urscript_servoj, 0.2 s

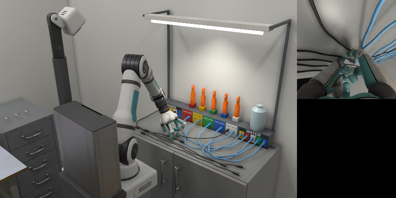R joints -27 26 109 -33 59 149, 529 105 19, 8 -49 -87, -21 -86 46, 39, tips 0 28 100, 14 -4 146, 16 22 108, -16 22 108, -12 -2 146. Torso joints 528. Base. Camera -586 -856 875, 63 67 -39, 72 -70 -3
servoj([-0.4675, 0.4503, 1.9099, -0.5821, 1.0272, 2.6024])
rq_move(192)
set_thumb([0.000, 0.028, 0.100])
set_index([0.014, -0.004, 0.146])
set_middle([0.016, 0.022, 0.108])
set_ring([-0.016, 0.022, 0.108])
set_little([-0.012, -0.002, 0.146])
set_torso([0.528])
set_base([0.000, 0.000, 0.0000])

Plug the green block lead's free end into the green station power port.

servoj([-0.4904, 0.4825, 1.8593, -0.5589, 1.0624, 2.6245])
set_middle([0.016, 0.022, 0.109])
set_little([-0.014, -0.004, 0.146])
set_base([0.000, 0.000, -0.0004])
